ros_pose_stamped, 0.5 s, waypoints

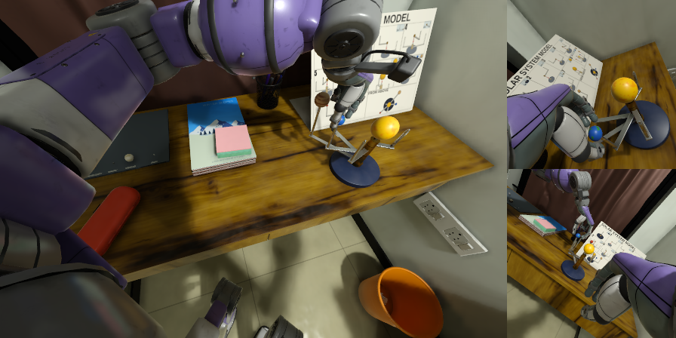R 400 -339 202, 17 20 -97, 62 74 26, 14, tips 15 32 125, 21 61 126, 4 61 126, -12 62 122. L 558 28 165, 1 -3 -100, -97 23 -2, 36, tips 15 -21 124, 24 -72 126, 6 -72 125, -10 -40 64. Base. Head 30 55. Camera 182 36 419, 50 29 -82, 50 -87 0
right_pose: {position: {x: 0.4000, y: -0.3389, z: 0.2020}, orientation: {x: 0.339, y: 0.932, z: 0.122, w: 0.045}}
right_gripper: {position: 0.0145}
right_thumb: {thumb_x: 0.0150, thumb_y: 0.0319, thumb_z: 0.1248}
right_index: {index_x: 0.0210, index_y: 0.0613, index_z: 0.1258}
right_middle: {middle_x: 0.0041, middle_y: 0.0615, middle_z: 0.1257}
right_ring: {ring_x: -0.0124, ring_y: 0.0623, ring_z: 0.1218}
left_pose: {position: {x: 0.5576, y: 0.0278, z: 0.1648}, orientation: {x: 0.622, y: -0.783, z: 0.017, w: 0.006}}
left_gripper: {position: 0.0358}
left_thumb: {thumb_x: 0.0153, thumb_y: -0.0214, thumb_z: 0.1245}
left_index: {index_x: 0.0240, index_y: -0.0723, index_z: 0.1257}
left_middle: {middle_x: 0.0064, middle_y: -0.0721, middle_z: 0.1248}
left_ring: {ring_x: -0.0099, ring_y: -0.0402, ring_z: 0.0645}
base: {forward: 0.0000, left: 0.0000, turn_left: 0.000}
head: {pan: 0.524, tilt: 0.959}

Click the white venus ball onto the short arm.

right_pose: {position: {x: 0.4000, y: -0.3390, z: 0.2022}, orientation: {x: 0.339, y: 0.932, z: 0.122, w: 0.045}}
right_gripper: {position: 0.0148}
right_thumb: {thumb_x: 0.0151, thumb_y: 0.0321, thumb_z: 0.1247}
right_middle: {middle_x: 0.0041, middle_y: 0.0610, middle_z: 0.1253}
right_ring: {ring_x: -0.0125, ring_y: 0.0626, ring_z: 0.1218}
left_pose: {position: {x: 0.5493, y: 0.0576, z: 0.1864}, orientation: {x: 0.622, y: -0.783, z: 0.017, w: 0.006}}
left_gripper: {position: 0.0348}
left_thumb: {thumb_x: 0.0154, thumb_y: -0.0222, thumb_z: 0.1246}
left_index: {index_x: 0.0239, index_y: -0.0715, index_z: 0.1258}
left_middle: {middle_x: 0.0063, middle_y: -0.0724, middle_z: 0.1247}
left_ring: {ring_x: -0.0099, ring_y: -0.0402, ring_z: 0.0661}
